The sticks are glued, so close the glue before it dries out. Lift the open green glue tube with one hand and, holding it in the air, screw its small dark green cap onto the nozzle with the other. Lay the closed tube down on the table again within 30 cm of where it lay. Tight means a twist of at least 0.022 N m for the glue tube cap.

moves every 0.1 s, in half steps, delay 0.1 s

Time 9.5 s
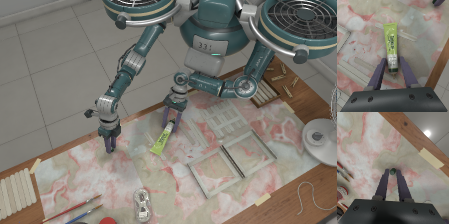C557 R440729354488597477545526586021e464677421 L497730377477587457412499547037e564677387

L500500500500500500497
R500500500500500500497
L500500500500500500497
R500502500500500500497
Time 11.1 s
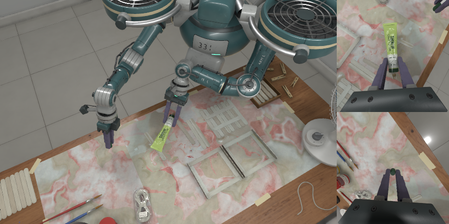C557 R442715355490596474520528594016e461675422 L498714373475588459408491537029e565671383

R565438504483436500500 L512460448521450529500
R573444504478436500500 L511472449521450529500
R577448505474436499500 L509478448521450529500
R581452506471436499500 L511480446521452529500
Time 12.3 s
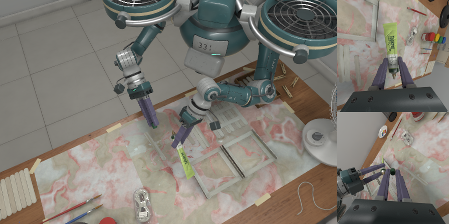C557 R489686357538563432425564517016e460688436 L505700342460585465444447436029e576673380

R559498475465464522500e522518500 L504492476508478513500
R537514472476472524500e516508494 L503494485504488508500
R521518473485480521500 L502496494502494504500
R510512482490488515500
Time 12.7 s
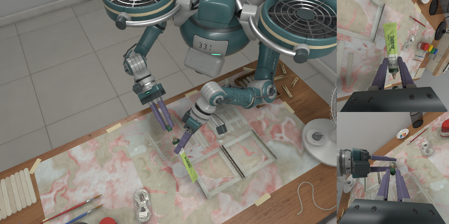C557 R498687352543556430415552489016e463690435 L505699339458583464455447428029e577673380

R503506492495494507500
L500500500
hold
hold
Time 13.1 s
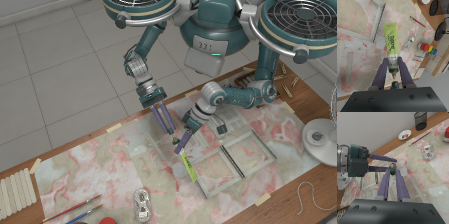C557 R499688351544556430414549486016e463690435 L505699339458583464455447428029e577673380

R500500500
R501502498
R502504497502498501500
R505506493
R506506492
R506506492
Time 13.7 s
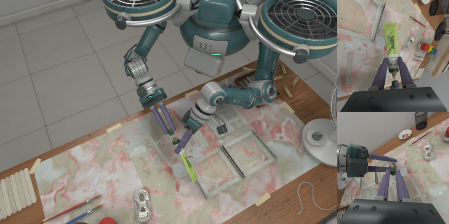C557 R499689350544557431414549486016e464690434 L505699339458583464455447428029e577673380

R506506492
R504506491
R504506491
R503506495
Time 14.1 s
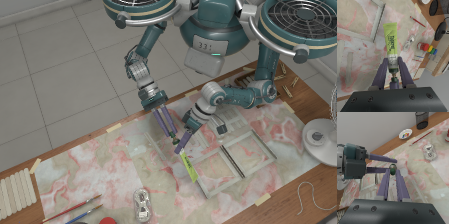C557 R500690348544557431414549486016e465690433 L505699339458583464455447428029e577673380

R502504497
hold
R501502498
hold
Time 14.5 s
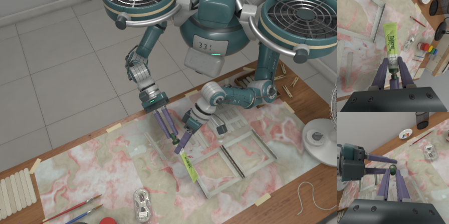C557 R501691348544557430414549486016e465690433 L505699339458583464455447428029e577673380

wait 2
R500500500514516480500
R500500500527534458500
R501500498540554435500
R501500498547564423500e544520489
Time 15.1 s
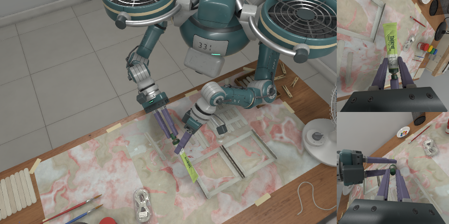C557 R501691348544557431424565504016e468692432 L505699339458583464455447428029e577673380

R500500500552570415500
R500502500554570413500
R500502500554570413500
R501502498554570413500e556510483
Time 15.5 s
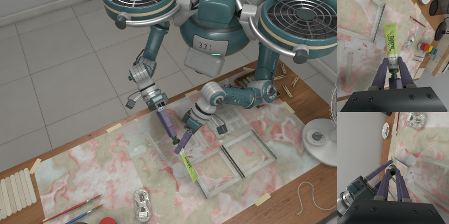C557 R501691348544557430484581556016e477695430 L505699339458583464455447428029e577673380

R501500498554570416500
R501500498555570414500
R501500498554572413500
R500500500554570413500e544498487
